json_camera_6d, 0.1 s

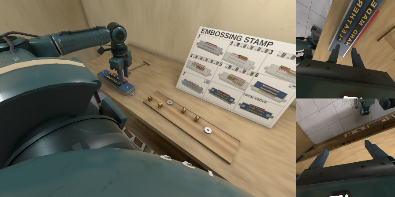R 438 300 -26, 0 68 73, -65 -55 52, 110. L -121 -106 615, -1 68 73, 38 -67 63, 35. Base. Head 49 47. Camera 443, 0 -68 -73
{"right": {"position": [0.438, 0.300, -0.026], "rotation": [-0.758, 0.475, -0.446, -0.652, -0.553, 0.519], "gripper": 0.110}, "left": {"position": [-0.121, -0.106, 0.615], "rotation": [-0.923, -0.285, 0.257, 0.384, -0.673, 0.633], "gripper": 0.035}, "base": [0.000, 0.000, 0.000], "head": [0.861, 0.817]}

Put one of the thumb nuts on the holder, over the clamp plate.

{"right": {"position": [0.439, 0.300, -0.026], "rotation": [-0.758, 0.475, -0.446, -0.652, -0.553, 0.519], "gripper": 0.110}, "left": {"position": [-0.068, -0.085, 0.596], "rotation": [-0.991, -0.096, 0.095, 0.135, -0.718, 0.683], "gripper": 0.033}, "base": [0.000, 0.000, 0.000], "head": [0.861, 0.817]}
